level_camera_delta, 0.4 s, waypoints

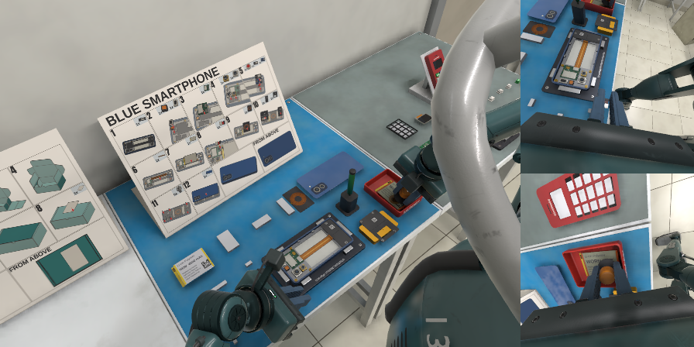R 285 692 532, -15 97 21, 56 26 -78, 23. L 29 661 284, 57 71 41, 59 0 -81, 10. Base. Camera 1525, -5 75 66, 100 7 0

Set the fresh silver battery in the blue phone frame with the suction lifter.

R498472496487493489477 L500500500500500500497 B500500500
